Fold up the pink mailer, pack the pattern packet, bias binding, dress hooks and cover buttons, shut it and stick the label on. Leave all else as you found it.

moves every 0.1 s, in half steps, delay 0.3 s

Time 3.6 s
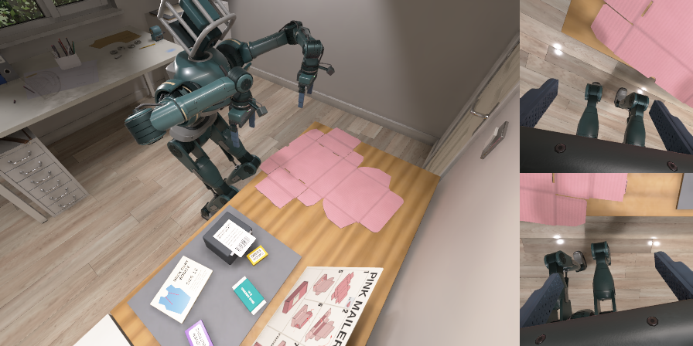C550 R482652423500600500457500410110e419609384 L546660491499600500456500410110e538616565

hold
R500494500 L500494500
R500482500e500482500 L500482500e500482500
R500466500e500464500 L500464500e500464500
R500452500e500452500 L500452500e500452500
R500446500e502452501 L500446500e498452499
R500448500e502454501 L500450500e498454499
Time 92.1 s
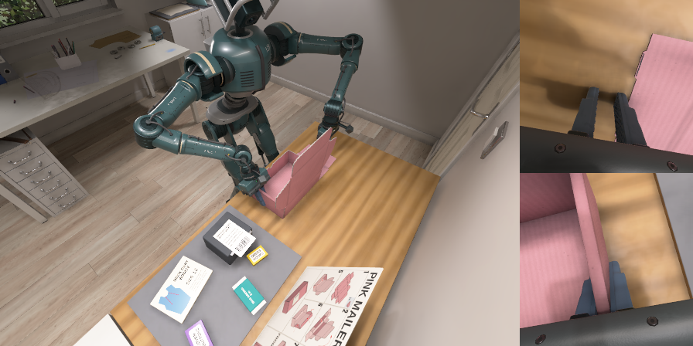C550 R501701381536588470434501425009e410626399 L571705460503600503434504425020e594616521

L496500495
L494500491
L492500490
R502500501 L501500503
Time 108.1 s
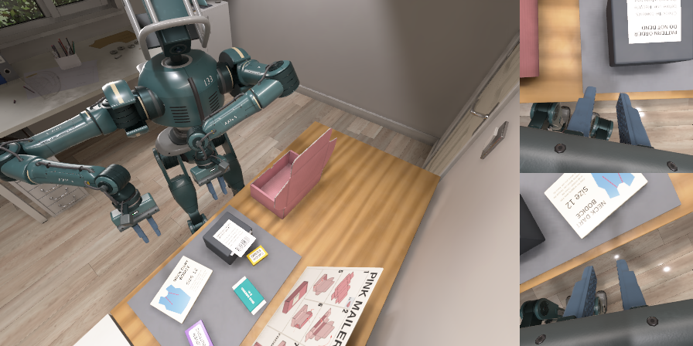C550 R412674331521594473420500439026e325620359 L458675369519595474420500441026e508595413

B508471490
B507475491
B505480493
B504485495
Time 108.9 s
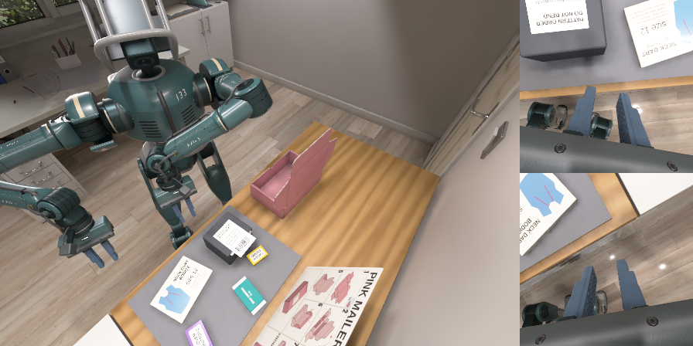C550 R389674315519594472417500444026e305620349 L437675350517595473416500445026e491595393

hold
hold
R520502480504488505474 L497500489504488505474
R537502460506476509500 L495502478506476509500
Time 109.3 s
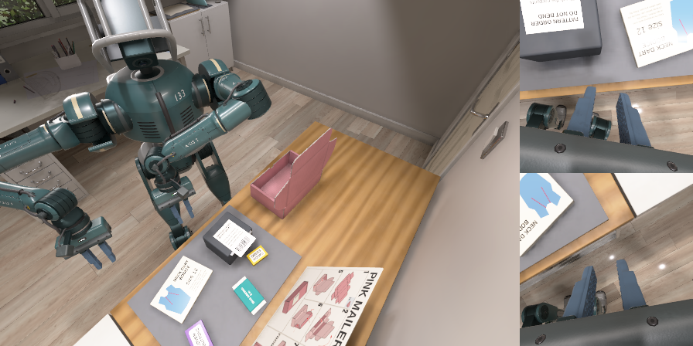C550 R389674315519594472417500444026e305620349 L437675350517595473416500445026e492595393

R547504447510472511500 L495504471508470510500
R546504449510472511500 L494504472510470511500
R547502452510472511500 L494500472508472510500
R547504452508470510500 L494502472508472510500
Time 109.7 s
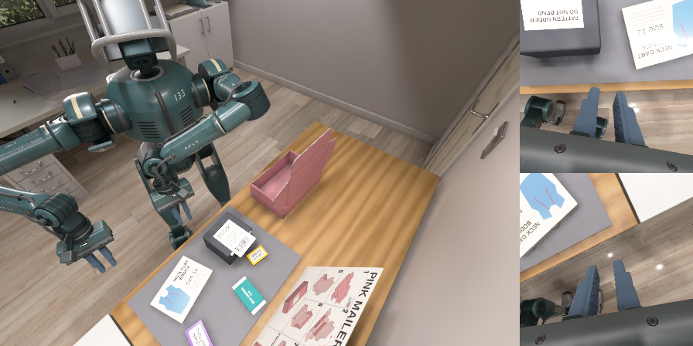C550 R394674309518596477424499435010e313619342 L437675347517596478423499436009e490598391

R545504451508470510500 L495502471508470510500
R545504451507472511500e579490465 L495502473510470511500
R546502449507472511500 L495502473508472510500
R544502452508474510500 L495502473508472510500
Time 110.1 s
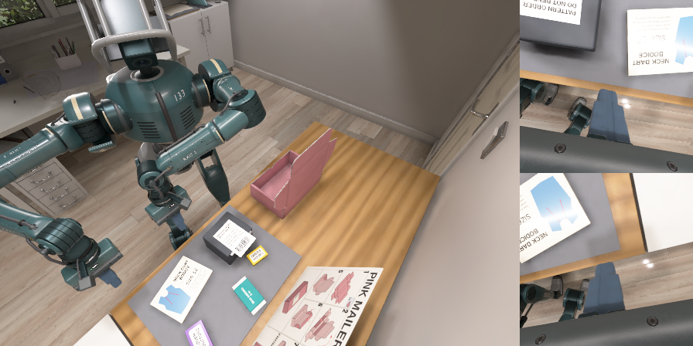C550 R403675299514598488439499421000e327618333 L435676341513598488438499421000e487602389

R528502470506482506500
L499500494501494503500
hold
L500500500
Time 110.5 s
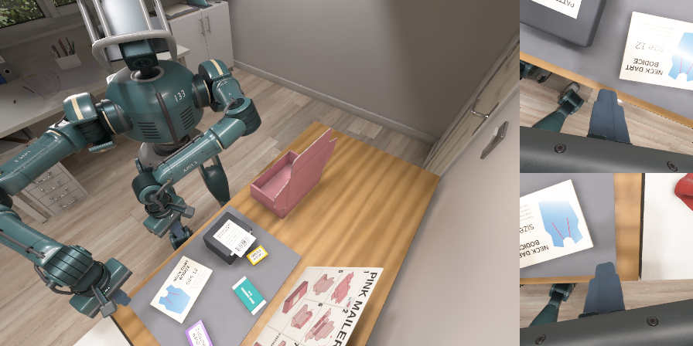C550 R413676289508600497455501411000e343617327 L434676335508600497456501410000e484606387

hold
hold
R498500499
hold
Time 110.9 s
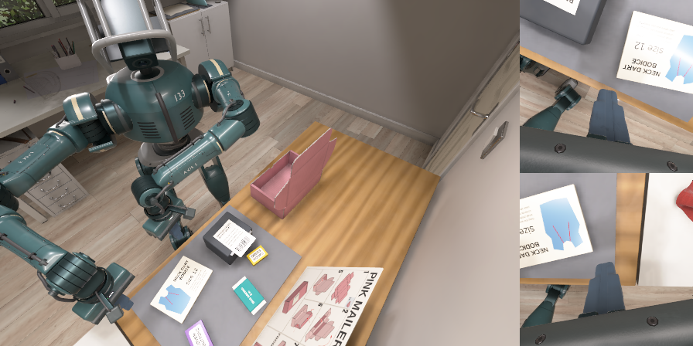C550 R413676288508600496457500410000e343617327 L434676335508600496456500410000e484606387

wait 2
R524510489498500499500 L525512490499500497500e504500500
R550522477498500496500 L551526480498500496500e517508503
R563532476498500496500 L561538475498500496500e521518504
R555540480498500496500 L553544479498498496500e518526502
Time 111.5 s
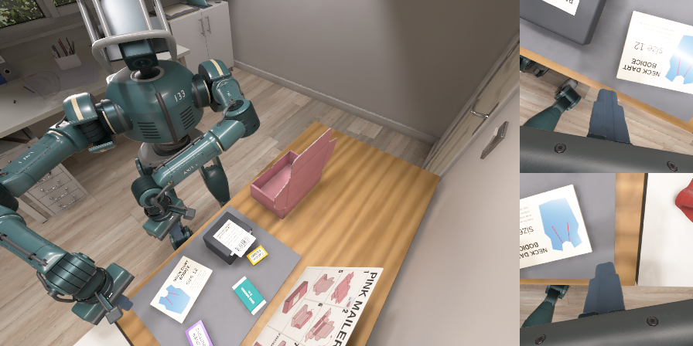C550 R414676287508600496456500410000e344618327 L436677335509600496456500410000e485606387

R538550488498498496500 L535554482498498496500e506526499
R524564496496498495500 L521566485498500496500
R513570501496500495500 L507570488499500494500
R507568504498500496500 L501568491499500494500
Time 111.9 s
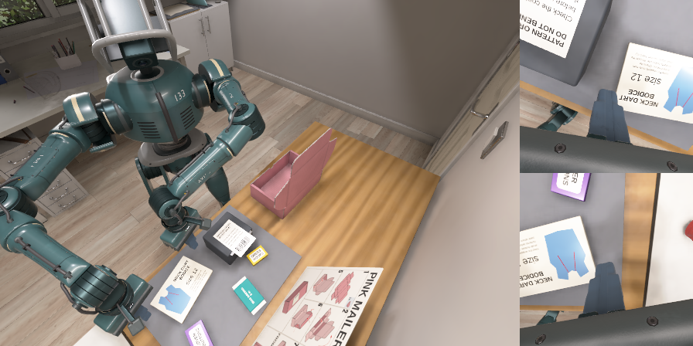C550 R425685283511599495457500410000e355622325 L447686330511599495457500410000e488610387

R502548504 L496550495
R499528502499498497500 L499530497498500499500
R500518500 L500518500
R500516500 L500516500
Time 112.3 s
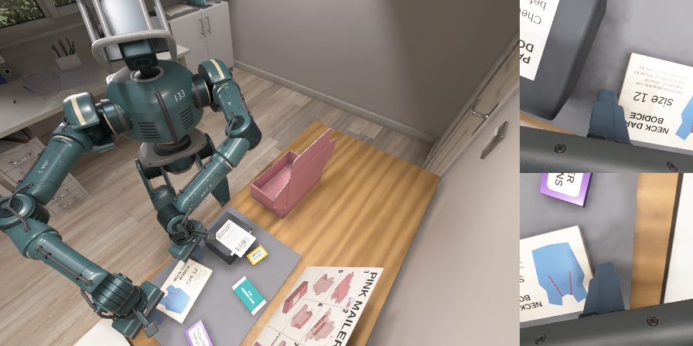C550 R427698284513599493457500410000e356628325 L447700328514599494457501410000e485618386

R500510500 L500510500
hold
hold
hold
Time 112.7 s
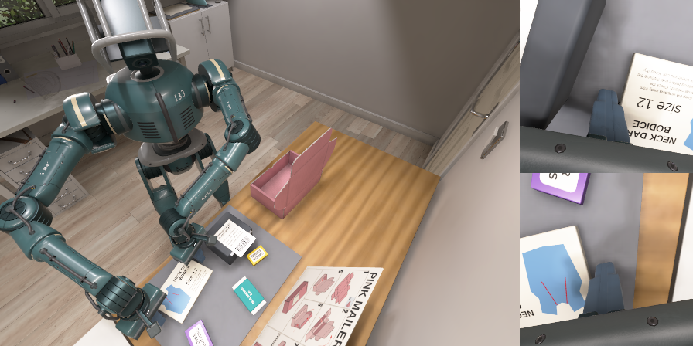C550 R427701284514599493458500409000e356630325 L447703328514599493457500410000e484620385

L500504500
R502500504 L498504496
R505500508 L495504492
R506500509 L493504489
R499502497 L500502500500500500500
hold
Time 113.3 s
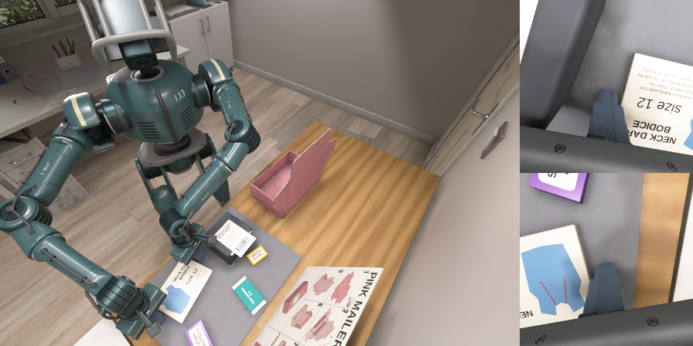C550 R427701285514599493458500409000e356630325 L447703328514599494457501410000e484621385

hold
L502502501
R502500501
hold
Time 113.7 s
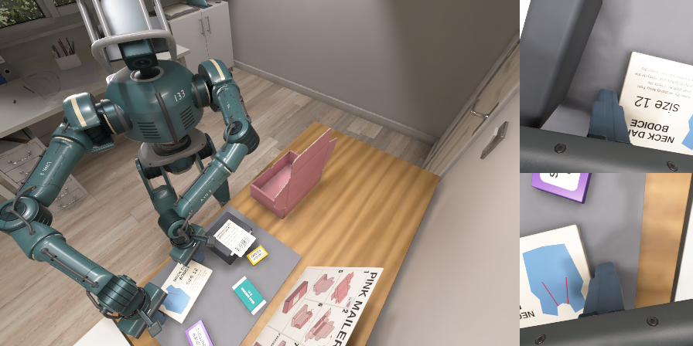C550 R427701284514599493458500409000e356630325 L447703327514599493457500410000e484621385

hold
R502500504 L499504497
R504500509 L498504492500500500500
R504492512 L495494485
R505482510 L493482484
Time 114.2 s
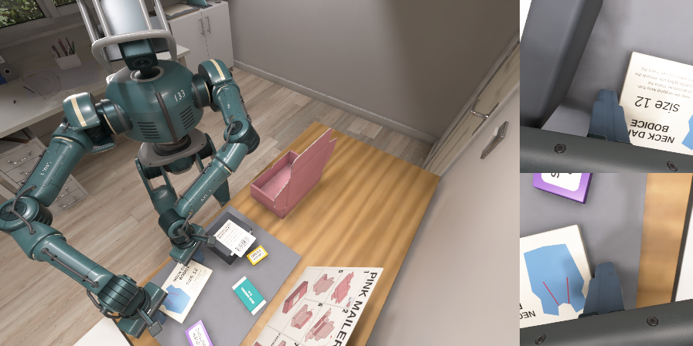C550 R428701285514599493458500409000e356630325 L447703327514599494457500410000e483621385

R506472509 L493472489
R509468515 L493466489
R509478515 L493474489
hold
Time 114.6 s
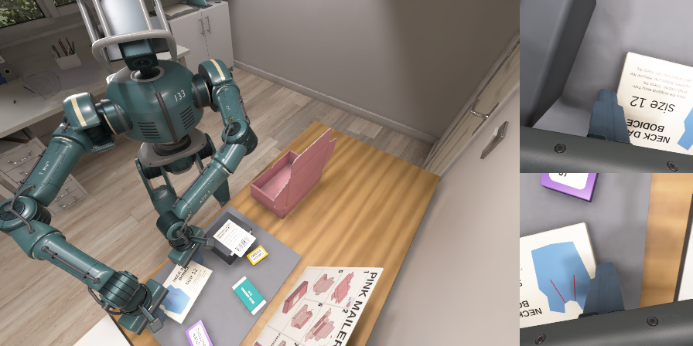C550 R428699286514599493457499410000e355628325 L446701326515599495457501410000e482620385

hold
hold
R510490514 L493484489
R511456516 L492450486
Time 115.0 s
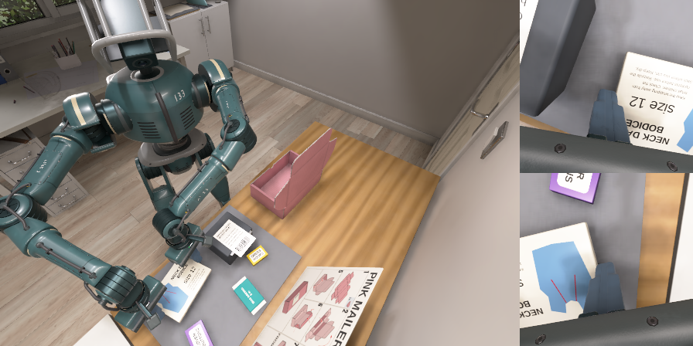C550 R428695286513599491457498410000e355627325 L446697325515599496457503410000e482619385

R515426521 L494422487
R519422531 L497416493
R523438535507498497500 L498432499
R523460538507500497500 L502452501
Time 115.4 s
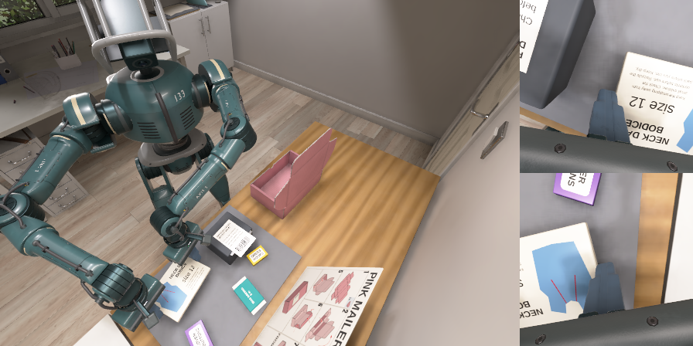C550 R428687286513599491457497410000e354624325 L446689325516599496457503410000e482615385

R524476541507500497500 L503470502493504503500
R524486541507502497500 L506480502493508503500
R521490542507504497500 L509484501492510505500
R521494542507506497500 L509486501494510506500
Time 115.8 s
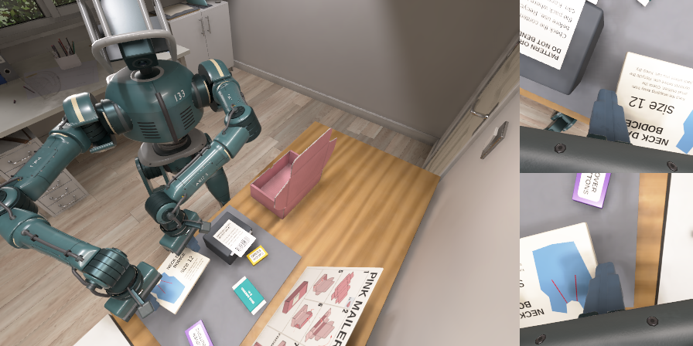C550 R429678290513599490455497411000e353620325 L449680328516599496457504410000e486609387

R521498542507504497500 L508490503495510504500
R521500542508504495500 L506492502493510503500
R519500541506504494500 L508492503493510503500
R519500541505506496500 L506492502493510503500
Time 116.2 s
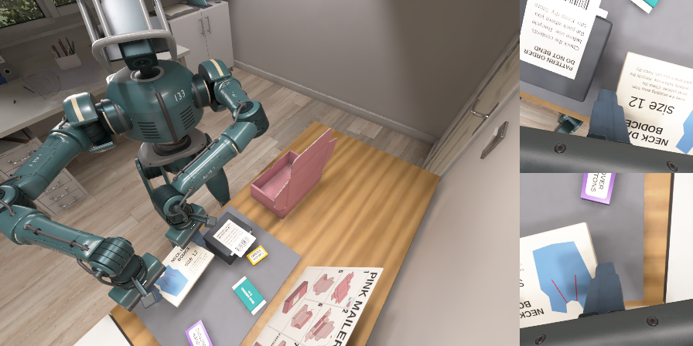C550 R431676294511599489450496414000e353619325 L452678331515599495451503413000e492608389

R520500539507506497500 L506494502494510506500
R522500540507504497500 L506496502494510506500
R522500540505504496500 L505496503495510504500
R520498539505504496500 L505494503493510503500
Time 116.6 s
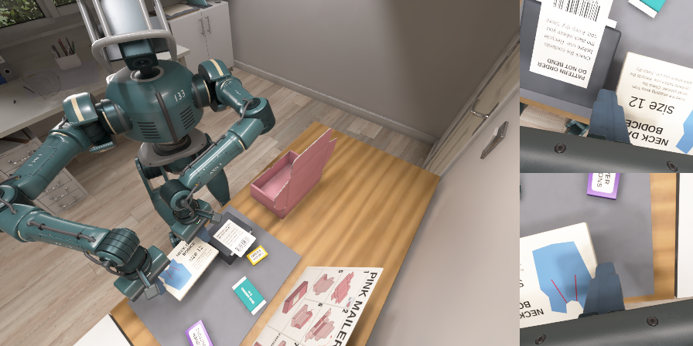C550 R432676298511599489444497417000e353619325 L456678334515599494446503416000e496607392

R519498541506504494500 L505494503493510503500
R520500539506504494500 L506494502495510504500
R522500540505506496500 L506494502495510504500
R522500540505506496500 L505494503495510504500
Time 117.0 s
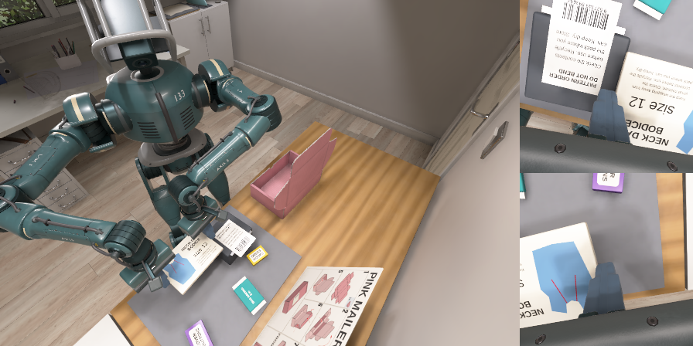C550 R433676303511599488440497420000e354619325 L459678337515599493441503419000e501607395

R522500540505504496500 L505494503494510506500
R520500539505504496500 L503494502494510506500
R520500539505504496500 L503494502495512504500
R520498539506506494500 L503494502495510504500
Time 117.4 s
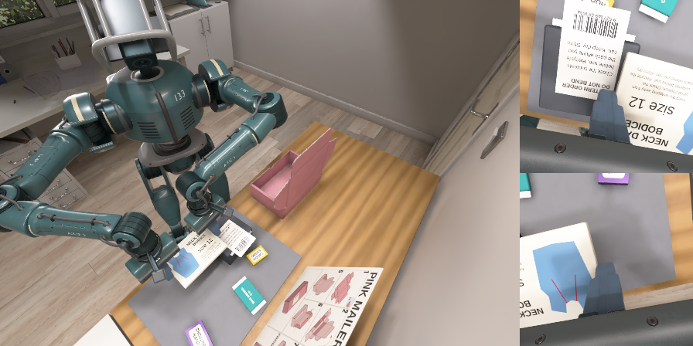C550 R435676307510599487435497424000e355619325 L463678339514599492437503423000e505606397

R520498539506506494500 L501494503495510504500
R523498538505504496500 L502494504494510506500
R523500538505504496500 L502496504494512506500
R522500540505506496500 L503496502495510504500
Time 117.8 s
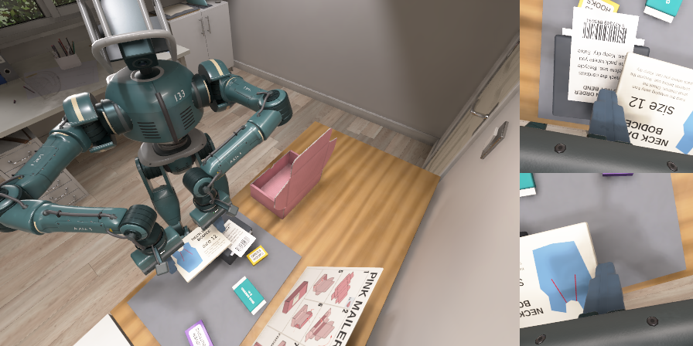C550 R436676312509599487430497428000e356619325 L467678342514599492432503427000e509606400

R522500540504506493500 L502496504495510504500
R523498538504504493500 L502494504495510504500
R523498538505504496500 L502494504495512504500
R523498538505506496500 L501494503495512504500
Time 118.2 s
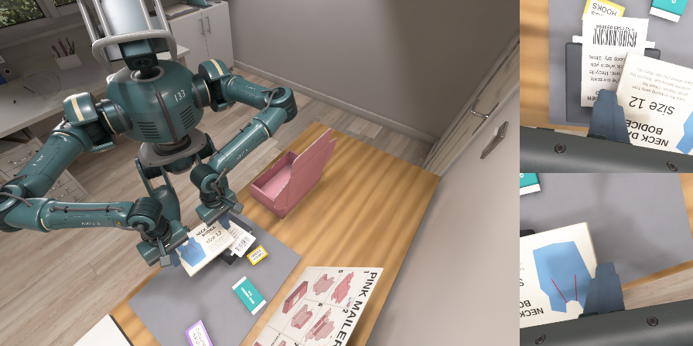C550 R438676317508599486426497433000e358618325 L470679345513599491428503431000e513606404

R521498537503506495500 L501494503494510506500
R523498538504506493500 L501494503494510506500
R523498538504506493500 L500494504495512504500
R523498538504506493500 L501496506497512505500
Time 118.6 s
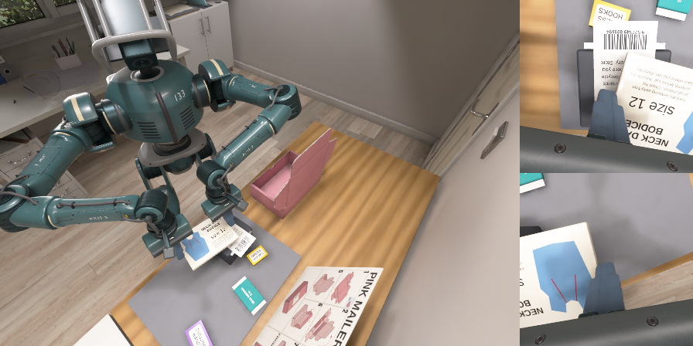C550 R440676322507599486422497438000e360618325 L474678347513599490423503436000e516606407

R523498538503504495500 L500496504497512505500
R523498538503506495500 L500496504496510507500
R523498538503506495500 L500494504496510507500
R523498538504506493500 L501494506497512505500
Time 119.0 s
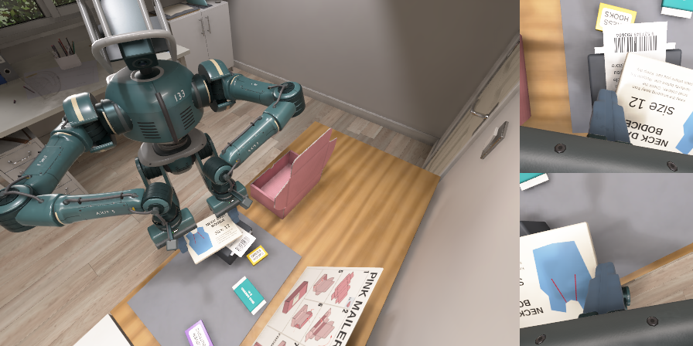C550 R441676327506599485418497442000e363618325 L477679350512599489419503441000e519606411

R524498537504506493500 L500496507495512504500
R524498537504506493500 L500496507495512504500
R523498538503506495500 L501496506497512505500
R525498539503506495500 L501494506497512505500
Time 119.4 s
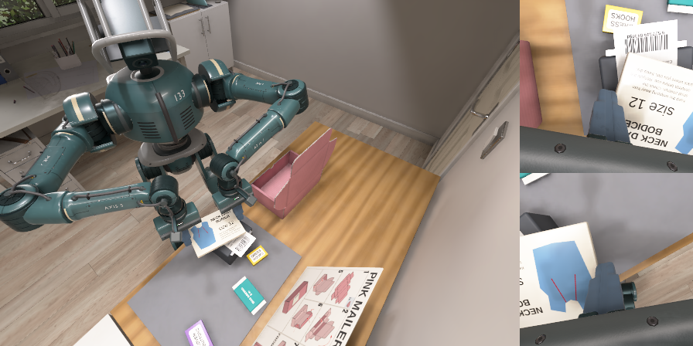C550 R443676332505599485415497448000e366618325 L480679353511599488416503446000e522607415

R524498537504506493500 L500496507496512507500
R524498537504506493500 L498496506496512507500
R524498537503508495500 L500496507497512505500
R526496538503508495500 L500496507497512505500
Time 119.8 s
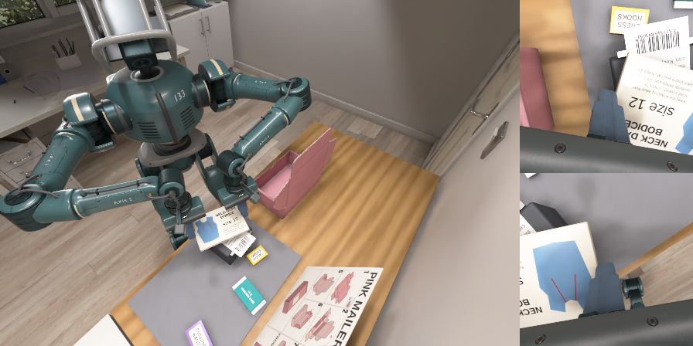C550 R445676337504599485412497454000e370618325 L484679356510599487412503452000e525607419

R526496538503508492500 L499496509497512505500
R526496538503506492500 L499496509497512505500
R524498537503506492500 L497496508497512505500
R523498531503506495500 L497496505497510505500
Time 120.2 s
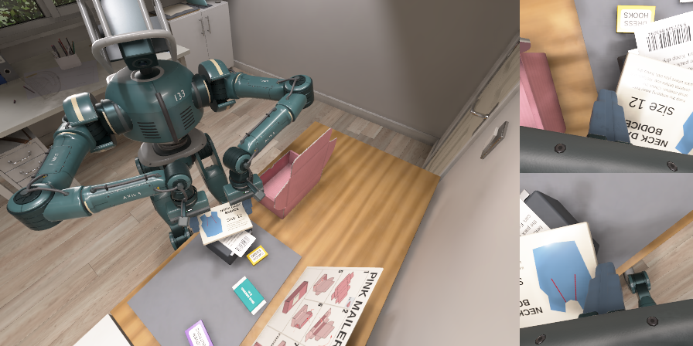C550 R447676343503599485408497460000e375618326 L487679358509599486409503459000e528608423

R523496524 L492496502497508505500
hold
R517496511503500492500
hold
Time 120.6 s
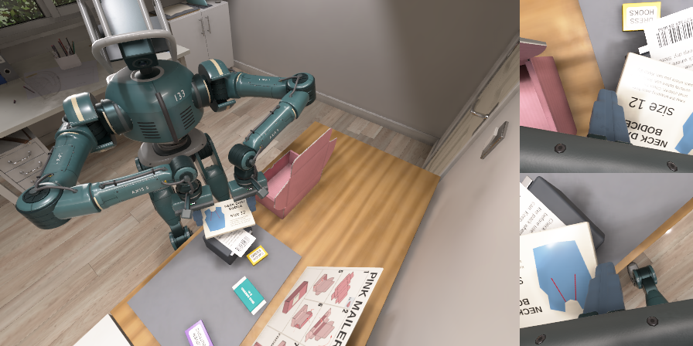C550 R449676348502599484406496465000e379618327 L490679361509599486407503464000e530608427

R516498508503498492500
B500501502
B499503511
B499507525
